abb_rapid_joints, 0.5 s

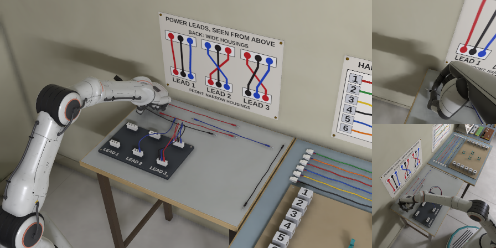R joints -21 40 83 41 25 -32, 740 382 796, -10 41 -91, 97 26 1, 0, tips 25 55 154, 27 74 156, 9 62 91, -14 58 81, -31 59 74. Torso joints 380. Base. Camera -66 -1007 2030, 45 62 -64, 78 -62 -6
MoveAbsJ [-21.1,39.8,83.4,41.2,24.8,-31.5], vmax, fine, tool0;
g_MoveTo 0.0;
Set_thumb [24.8,54.8,154.5];
Set_index [27.1,74.3,156.4];
Set_middle [9.5,62.3,91.3];
Set_ring [-14.2,58.3,81.3];
Set_little [-30.6,58.9,73.5];
Set_torso [379.6];
Set_base [0.0,0.0,0.0];

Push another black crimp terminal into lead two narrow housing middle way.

MoveAbsJ [-21.4,36.9,85.0,54.8,17.2,-23.7], vmax, fine, tool0;
Set_thumb [24.8,58.8,152.5];
Set_index [27.7,70.4,154.7];
Set_middle [9.5,64.3,89.3];
Set_ring [-15.0,61.4,78.9];
Set_little [-30.3,59.3,72.4];
